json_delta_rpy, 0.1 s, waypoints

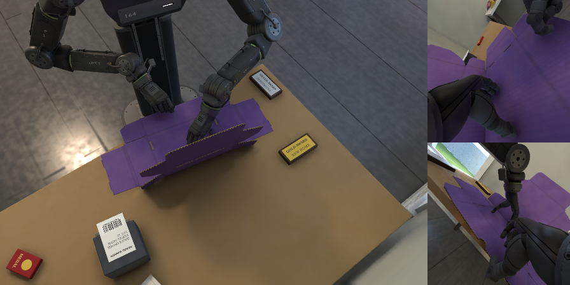R 288 -40 16, 31 14 -94, 86 39 34, 25, tips 13 13 91, 13 66 92, 5 37 63, -8 34 56, -18 33 50. L 441 31 14, 20 6 -98, -35 94 -1, 73, tips 12 4 104, 18 -84 105, 3 -81 105, -11 -81 102, -23 -82 89. Base. Camera 970 -151 1038, -43 19 -88, 38 92 1

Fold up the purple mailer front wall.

{"right": {"position": {"x": 1.8, "y": -0.8, "z": -18.0}, "rotation": {"roll": 1.1, "pitch": -2.3, "yaw": 0.0}, "thumb": {"thumb_x": 0.1, "thumb_y": 0.2, "thumb_z": 0.0}, "index": {"index_x": -0.3, "index_y": 1.3, "index_z": 0.0}, "middle": {"middle_x": 0.0, "middle_y": 0.0, "middle_z": 0.1}, "ring": {"ring_x": 0.0, "ring_y": 0.0, "ring_z": -0.1}, "little": {"little_x": 0.2, "little_y": -0.1, "little_z": 0.1}}, "left": {"position": {"x": 0.0, "y": 1.6, "z": -9.4}, "rotation": {"roll": 0.5, "pitch": 0.4, "yaw": -0.2}, "grip": 0.86, "thumb": {"thumb_x": 1.2, "thumb_y": -4.1, "thumb_z": 0.8}, "index": {"index_x": 3.4, "index_y": -2.5, "index_z": -0.5}, "middle": {"middle_x": 0.1, "middle_y": 0.4, "middle_z": 0.0}, "ring": {"ring_x": 0.0, "ring_y": -0.1, "ring_z": 0.0}, "little": {"little_x": 0.1, "little_y": 0.0, "little_z": 0.0}}, "base": {"forward": -0.2, "left": 0.1, "turn_left": 0.0}}
